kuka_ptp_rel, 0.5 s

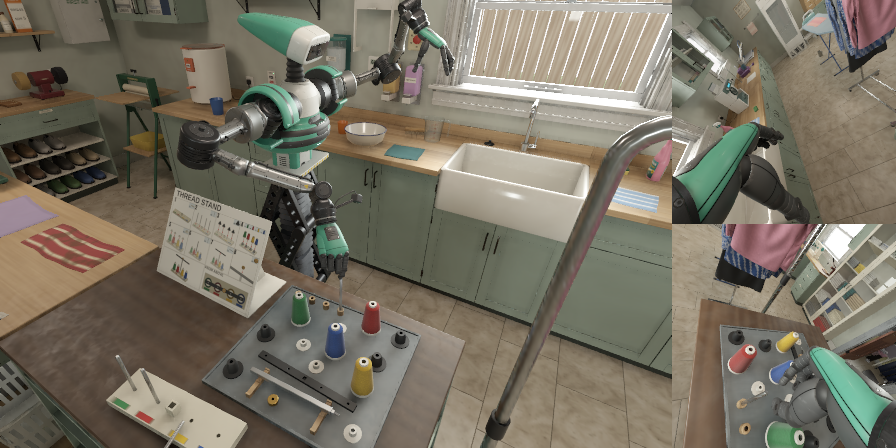R joints 50 96 -73 123 39 -64 92, 376 -457 181, 0 -1 -100, 70 -71 1, 10, tips 15 29 124, 15 65 126, 6 44 74, -10 40 66, -21 39 60. L joints 104 52 -52 103 80 -112 44, 425 230 600, 0 1 -100, -100 0 0, 96, tips 15 12 123, 21 -106 124, 4 -106 125, -13 -107 122, -28 -104 102. Torso joints 449. Base. Camera 690 -1168 826, -35 77 -53, 91 42 1

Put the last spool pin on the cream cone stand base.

R: PTP_REL {A1 0.10, A2 -0.97, A3 0.33, A4 0.13, A5 0.00, A6 -1.15, A7 0.51}
R: GRIP(9.8)
L: PTP_REL {A1 -0.04, A2 0.03, A3 -0.01, A4 -0.06, A5 -0.03, A6 0.06, A7 -0.08}
